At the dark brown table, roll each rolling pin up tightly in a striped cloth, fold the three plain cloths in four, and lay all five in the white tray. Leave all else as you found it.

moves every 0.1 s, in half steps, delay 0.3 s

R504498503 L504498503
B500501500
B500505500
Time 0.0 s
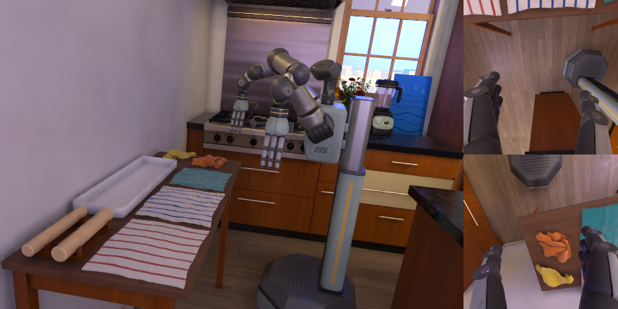C516 R520581686499600500472500404126t500425645i523574647m500574647r477574647e578499736 L545575519501600499528500596126t500576645i523426647m500426647r477426647e551493596

L502498500 B500509501
B501514501
R501500496 B501519502
B501523502
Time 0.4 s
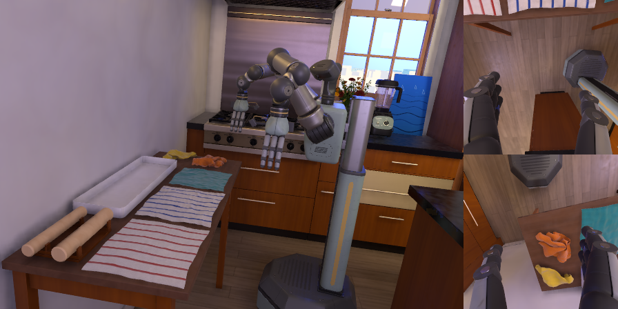C516 R519581685500600500472500404126t500425645i523574647m500574647r477574647e577499734 L545575518501600499528501596126t500576645i523426647m500426647r477426647e550493594

B501527503
B501531503
B501536503
B501539503
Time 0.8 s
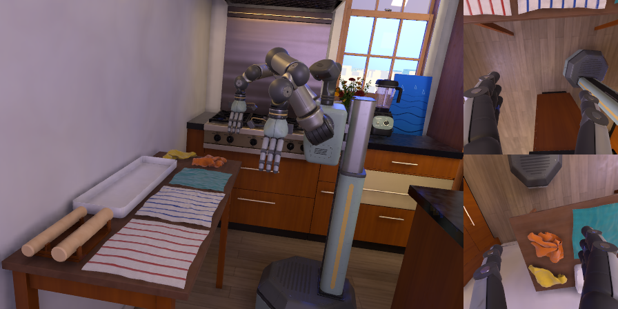C516 R516581674500600500473500404126t500425645i523574647m500574647r477574647e574499724 L542575508501600499527500596126t500576645i523426647m500426647r477426647e547493584

B501543504
B501546504
R504498503 B501550504
B501553505
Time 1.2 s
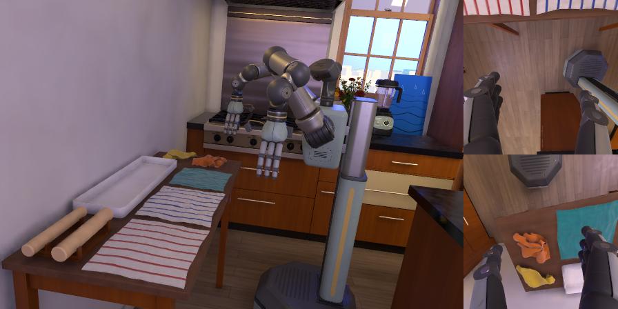C516 R510581657500600500474500403126t500425645i523574647m500574647r477574647e568499707 L539575491501600499526500597126t500576645i523426647m500426647r477426647e543493567

B502555505
B502558505
B502560505
B501562506
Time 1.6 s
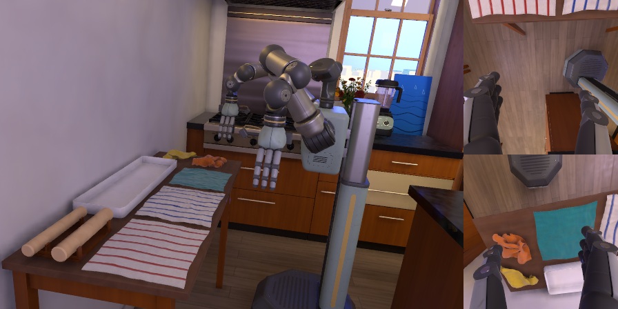C516 R504581633500600500475500403126t500425645i523574647m500574647r477574647e560499684 L534575467501600499524500597126t500576645i523426647m500426647r477426647e537493544

B501564506
B502565506
B502567506
B502568506
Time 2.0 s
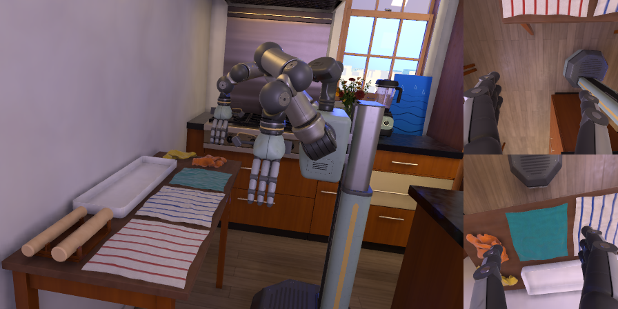C516 R496581604500600501477500403126t500425645i523574647m500574647r477574647e552499657 L529575439501600499523500597126t500576645i523426647m500426647r477426647e531493516

B502568506
B502568506
B502567506
B502567506
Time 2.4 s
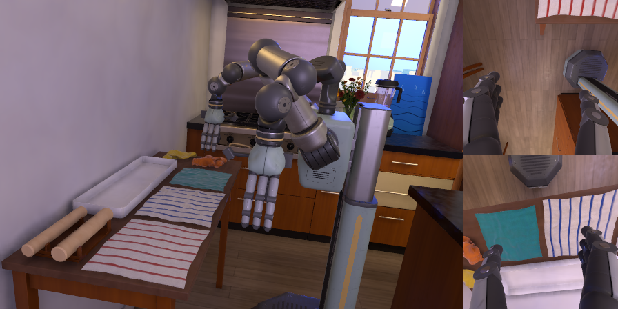C516 R488581573500600500479500402126t500425645i523574647m500574647r477574647e543499627 L524575409501600499521500598126t500576645i523426647m500426647r477426647e525493486

B502566506
B502566506
B502565506
B501562505
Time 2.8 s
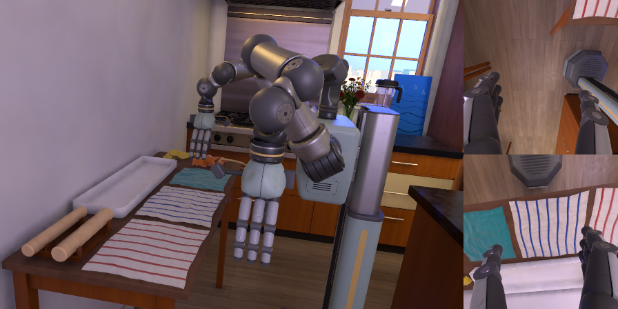C516 R480581543500600500480500402126t500425645i523574647m500574647r477574647e534499597 L520575379501600499519500598126t500576645i523426647m500426647r477426647e519493456

B501560505
B501558505
B502557505
B502553505
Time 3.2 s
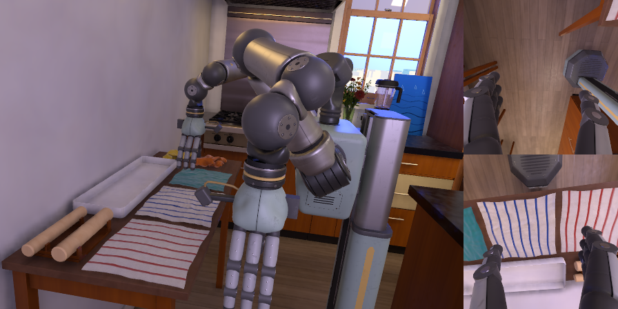C516 R474581513500600501482501402126t500425645i523574647m500574647r477574647e527499569 L516575350501600500518500598126t500576645i523426647m500426647r477426647e514493427

B502550505
B501546504
B501543503
B501540503
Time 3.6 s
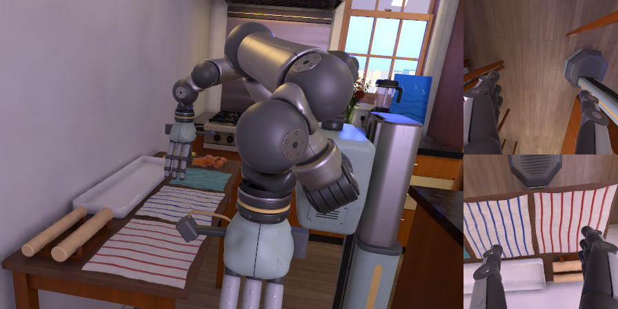C516 R469581488500600501484501401126t500425645i523574647m500574647r477574647e521499544 L514575325501600500516500599126t500576645i523426647m500426647r477426647e510493402

B501537504
B501532503
B501528503
B501524502
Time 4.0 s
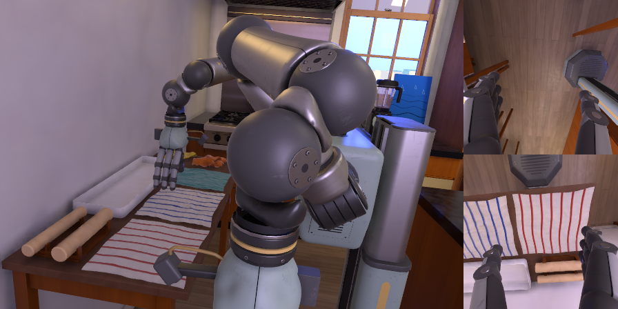C516 R466581469499600500485500401126t500425645i523574647m500574647r477574647e517499526 L512575308501600499515500599126t500576645i523426647m500426647r477426647e508493384

B501519502
B500514501
B500510501
B500505500
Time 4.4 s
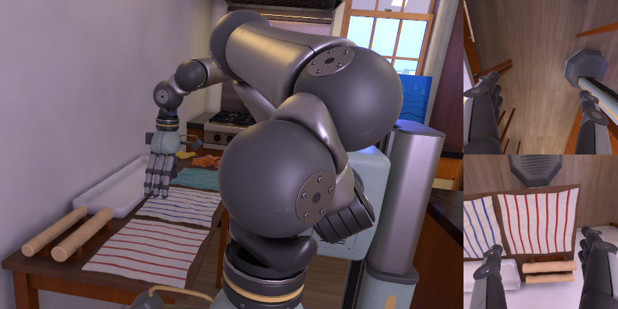C516 R463581458500600501485501401126t500425645i523574647m500574647r477574647e515499515 L511575296501600500514500599126t500576645i523426647m500426647r477426647e506493373

hold
hold
hold
R502490500e499492494 L502490500e499492496
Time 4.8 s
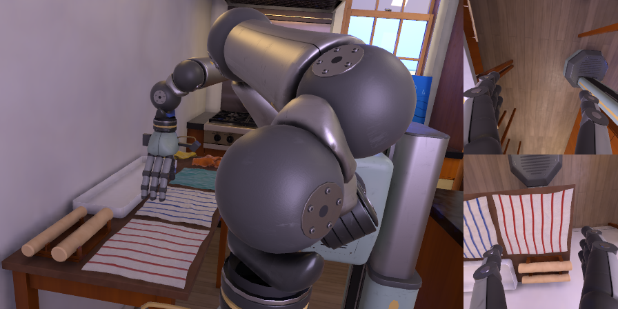C516 R463581455500600501485500401126t500425645i523574647m500574647r477574647e514499512 L511575293501600500514500599126t500576645i523426647m500426647r477426647e506493370

R502474498e499476496 L502476498e498476498
R504458501e499462496 L504460501e500462498
R504450503e501458496 L504450503e502456500
R504448503e501458494 L503446504e502456500
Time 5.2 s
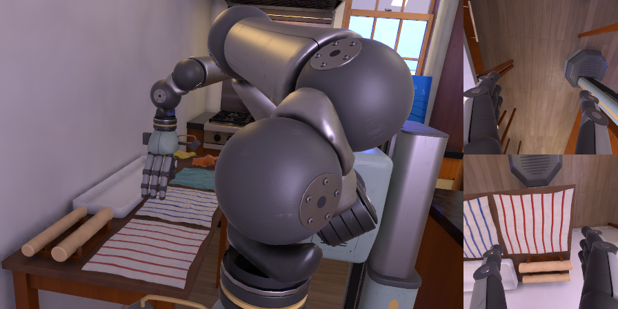C516 R463578455500600500485500401126t500425645i523574647m500574647r477574647e514497512 L511572294501600499514500599126t500576645i523426647m500426647r477426647e506491370

R502454502e499460496 L502452502e500458500
R502468502e494464497 L502466502e494464497
R502486502e494480499 Le492480497
hold
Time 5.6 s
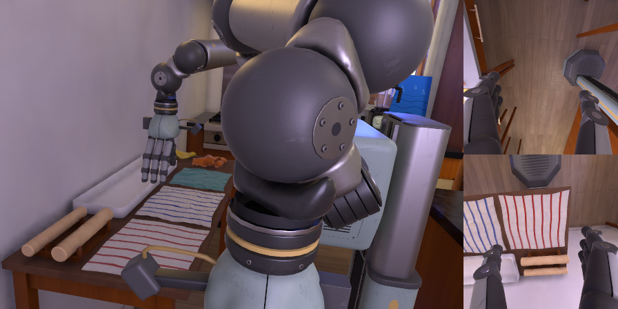C516 R463568455499600500485500401126t500425645i523574647m500574647r477574647e515487512 L511562294501600499514500599126t500576645i523426647m500426647r477426647e507481370

hold
hold
hold
R512506518500488500500t500501500i500499500m500499500r500499500
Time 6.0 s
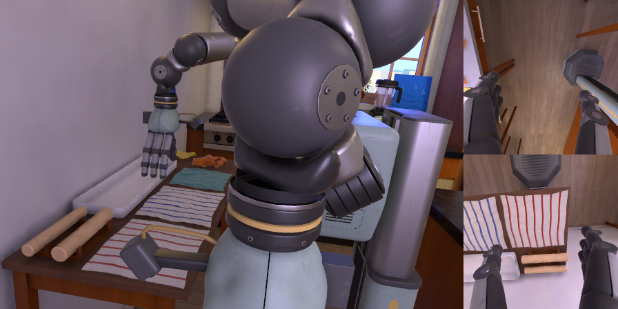C516 R463566455500600501485500401126t500425645i523574647m500574647r477574647e514484512 L511560294501600500514500599126t500576645i523426647m500426647r477426647e506479370

R516516534500476500500t500505500i500495500m500495500r500495500
R518520543500470500500t500508500i500492500m500492500r500492500
R518518543500470500500t500510500i500490500m500490500r500490500
R519518541500470500500t500510500i500490500m500490500r500490500
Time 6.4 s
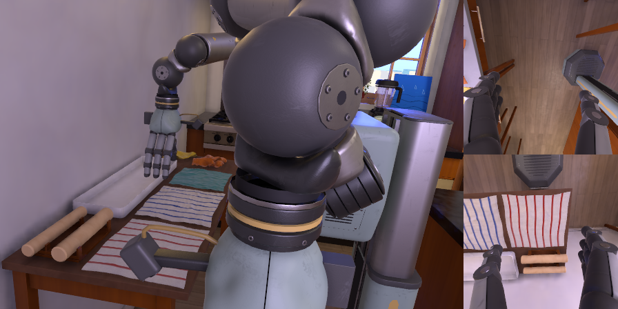C516 R464568458500600501494501400126t500426645i523572647m500572647r477572647e515484516 L511560294501600500514500599126t500576645i523426647m500426647r477426647e506478370

R517518539500470500500t500508500i500490500m500490500r500490500
R517518539498472500500t500507499i500489499m500489499r500489499
R517520541498472500500t500506499i500489499m500489499r500489499
R517520541500472500500t500506500i500489500m500489500r500489500
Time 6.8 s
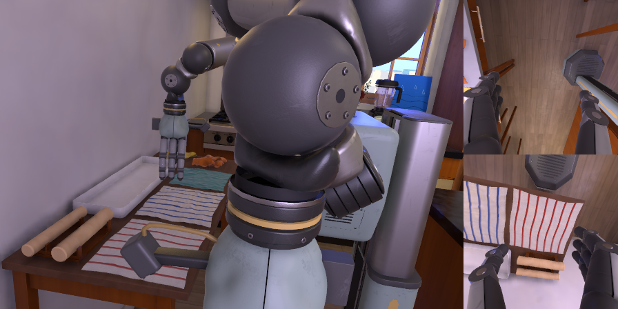C516 R468573467499600501517501402104t500438646i523559647m500559647r477559647e517485524 L511560294501600500514500599126t500576645i523426647m500426647r477426647e506478370

R517518541500470500500t500507499i500489500m500489500r500489500e513498524
R517518541500470500500t500508499i500489500m500489500r500489500
R519518541500472500500t500509500i500488500m500488500r500488500 L504498501
R519520541500470500500t500510500i500488500m500488500r500488500
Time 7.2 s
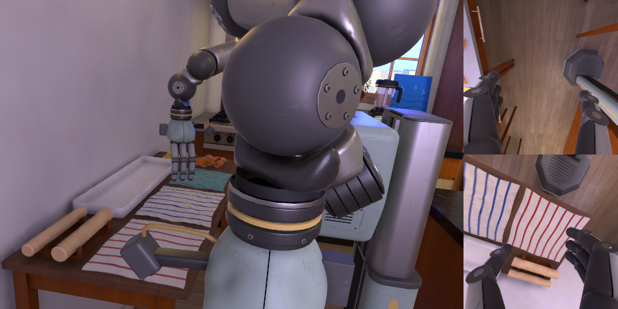C516 R471577476500600500539500408085t500444645i523546647m500546647r477546647e520485532 L511560294501600499514500599126t500576645i523426647m500426647r477426647e506478370

R517520541500470500500t500510500i500495500m500495500r500495500
R517520541500472500500t500510500i500495500m500495500r500495500
R517518539500472500500t500510500i500497500m500497500r500497500
R517518539500470500500t500511500
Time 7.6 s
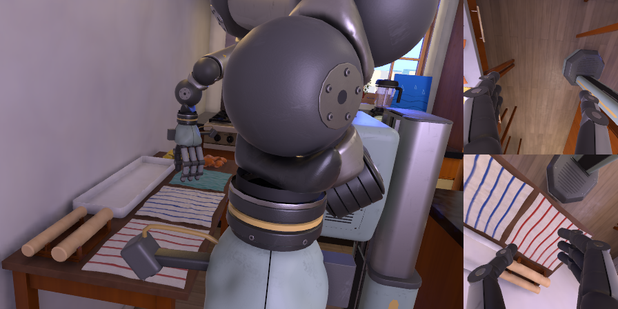C516 R474582484500600500559500419062t500454645i523534646m500534647r477534647e523486539 L511560294501600500514500599126t500576645i523426647m500426647r477426647e506478370

R517518539500470500500t500504500i500497500m500497500r500497500
R517520541500472500500t500513498i500492499m500492499r500492499
R519520541500472500500t500502500i500499500m500499500r500499500
R517520541500470500500t500504500i500499500m500499500r500499500e507524537
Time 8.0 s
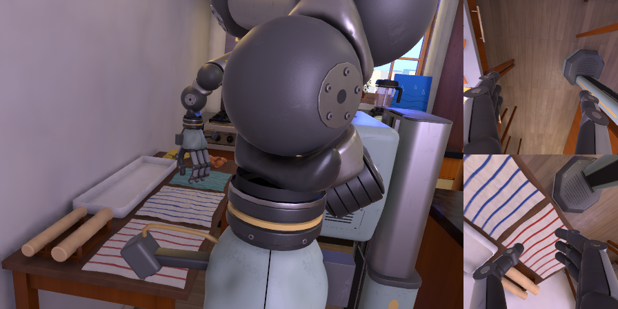C516 R477586493500600500575500434049t500464645i523531647m500531647r477531647e526488546 L511560294501600500514500599126t500576645i523426647m500426647r477426647e506478370

R517518539500470500500t500499501i500503501m500503501r500503501e502534543
R517520539500472500500e504536543
R517520541500472500500i500502500m500502500r500502500
R517520541500470500500
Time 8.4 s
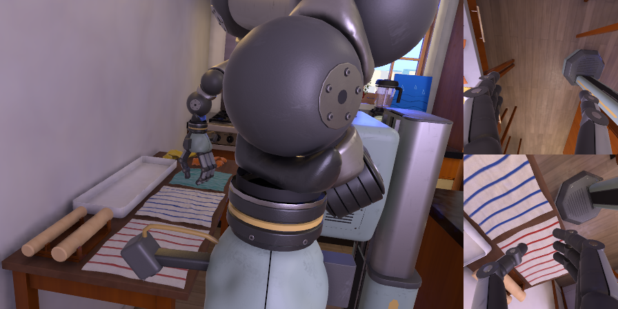C516 R481591501500600500588500453042t500469645i523528647m500528647r477528647e528492554 L511560294501600500514500599126t500576645i523426647m500426647r477426647e506478370

R519518539500470500500
R517518537500472500500e514524532
R515518536500474500500e510532534
R511512524500484500500e505522521
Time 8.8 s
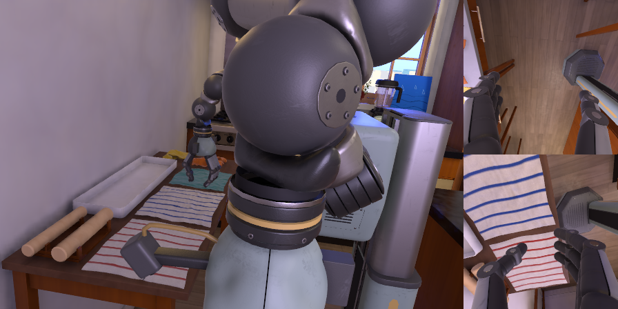C516 R484595510500600500596500473045t500468645i523530647m500530647r477530647e532497562 L511560294501600500514500599126t500576645i523426647m500426647r477426647e506479370

Re501508506
R502498500
R500496498500500500500 L502498498
hold
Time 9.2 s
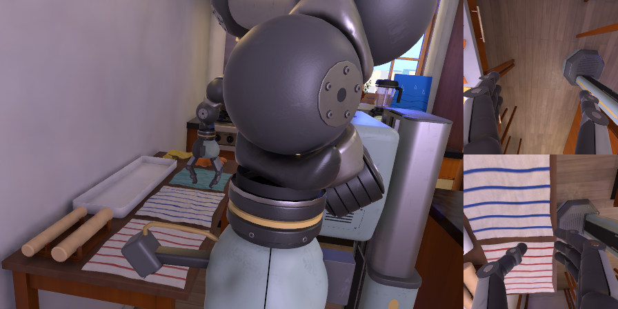C516 R486598515500600500599500486045t500468645i523530647m500530647r477530647e534502567 L511560294501600499514500599126t500576645i523426647m500426647r477426647e506479370

hold
L502500500498498500500
L499502496496492501500
L495502489492486501500
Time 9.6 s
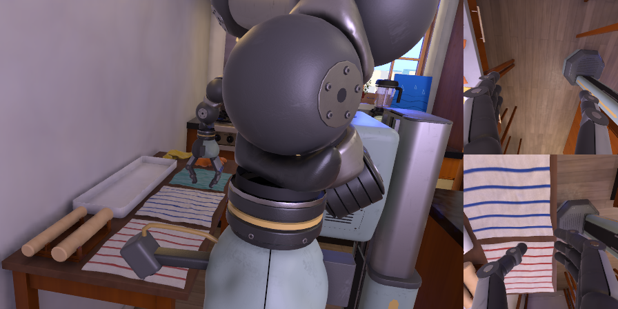C516 R486598514500600500599500486045t500468645i523530647m500530647r477530647e534502567 L511560294501600499514500599126t500576645i523426647m500426647r477426647e506479370

L490506481486478500500
L488508472480472501500e466522516
L484508466475466505500e459530519
L485508458471460506500e457534522
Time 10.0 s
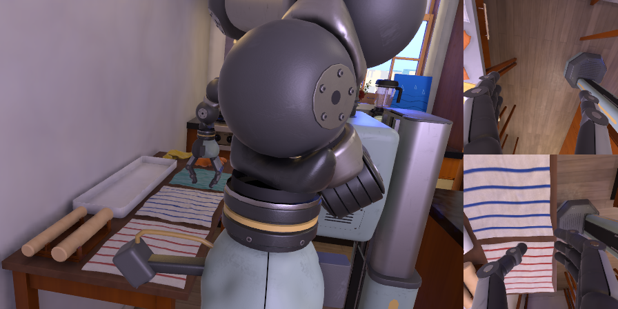C516 R486598514500600500599500486045t500468645i523530647m500530647r477530647e534502567 L509561291501600493504507600126t500576645i523426647m500426647r477426647e504480372

L487506450465456507500e454540528
L485500444458456511500e449548534
L484494441453456516500e447558537
L484488439449456519500e447566537
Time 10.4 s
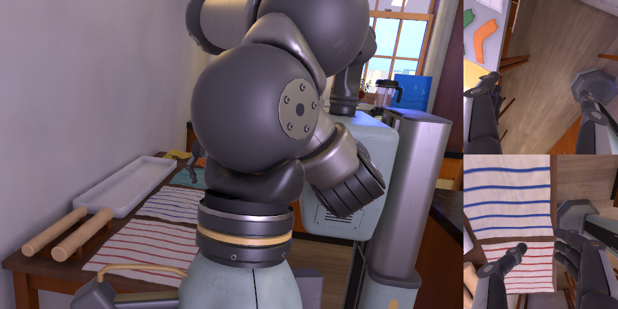C516 R486598514500600500599500486045t500468645i523530647m500530647r477530647e533501567 L505563281502596472474528593126t500576645i523426647m500426647r477426647e495487376

L482480439446460523500e446574539
L478470441442466529500e448582541
L471460448439474532500e451592546
L459454460439488532500e457598547
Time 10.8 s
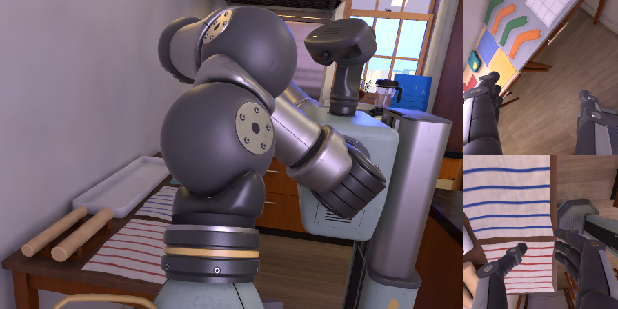C516 R486598515500600500599500486045t500468645i523530647m500530647r477530647e534501567 L501560267503580440442551564126t500576645i523426647m500426647r477426647e484501383

L443450474442502529500e463606548
L420452493444520523500e471612551
L397460514450536513500e481614554
L380474538455546504500e490614557
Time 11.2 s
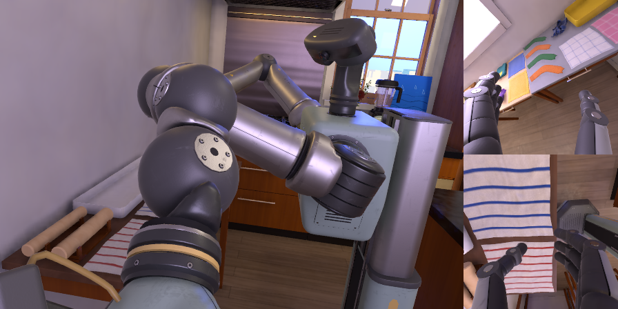C516 R486598515500600500599500486045t500468645i523530647m500530647r477530647e534501567 L491550257495546411424556533126t500576645i523426647m500426647r477426647e474521393

L371492561462554499500e498616560
L373514578469560494500e509610554
L390530582473560488500e515604542
R504500501 L413542577476558481500e517592520
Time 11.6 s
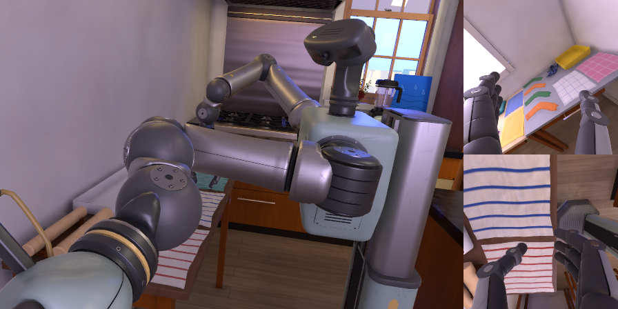C516 R486598515500600500599500486045t500468645i523530647m500530647r477530647e534501567 L464544265463515408432563537126t500576645i523426647m500426647r477426647e472545405

L437548564477554475500e514576504
L459546551476548471500e512560489
L476548543476544469500e509548481
L489552537478542469500e505534476
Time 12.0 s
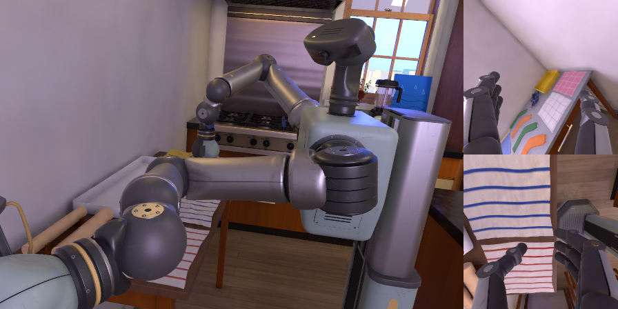C516 R486598515500600500599500486045t500468645i523530647m500530647r477530647e534501567 L443552283429507430461579548126t500576645i523426647m500426647r477426647e476564410

L497552534482538469500
L504552533484532472500
L508546527487528474500
L511542526491524477500
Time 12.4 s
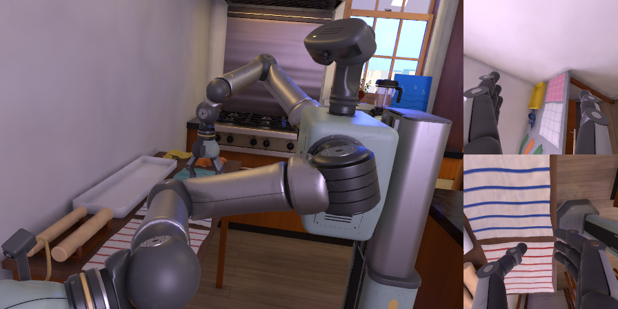C516 R486598515500600500599500486045t500468645i523530647m500530647r477530647e534501567 L438565292413517453496591541126t500576645i523426647m500426647r477426647e477574406

L511538520492518481500
L510528515494514485500
L509520509497510490500
L505510505499506494500
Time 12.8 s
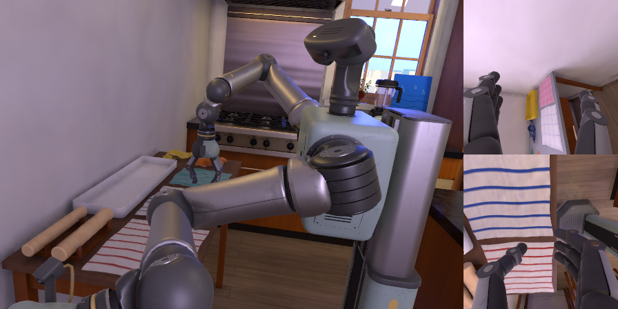C516 R486598515500600500599500486045t500468645i523530647m500530647r477530647e534501567 L440575298410529467519593532126t500576645i523426647m500426647r477426647e478578404

hold
hold
hold
hold
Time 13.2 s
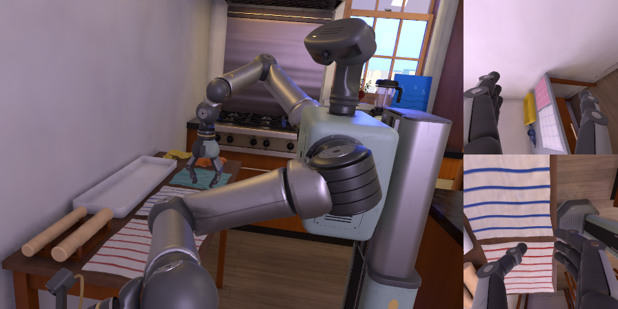C516 R486598515500600500599500486045t500468645i523530647m500530647r477530647e534501567 L441578300411534471525592529126t500576645i523426647m500426647r477426647e479580402

hold
L504496499
L506496499
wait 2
L502498500
L502496500
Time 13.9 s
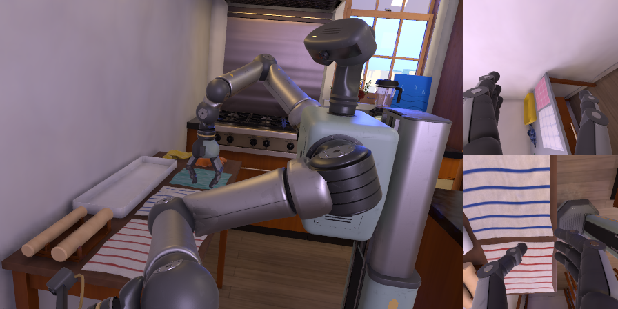C516 R486598515500600500599500486045t500468645i523530647m500530647r477530647e534501567 L441578300411534471525592529126t500576645i523426647m500426647r477426647e479580402

L500490498496502499500
L498478498490504499500
L494464497484506498500
L492454499476508497500
L488442500471510494500
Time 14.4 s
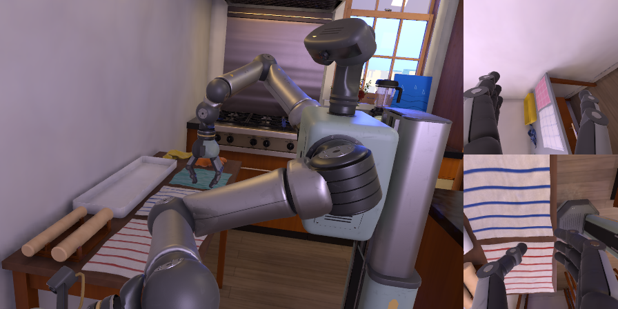C516 R486598515500600500599500486045t500468645i523530647m500530647r477530647e534501567 L441576300410534471526593527126t500576645i523426647m500426647r477426647e479580401

L485432506465512493500
L482424512459514490500
L477418519455516488500
L474416529449518487500
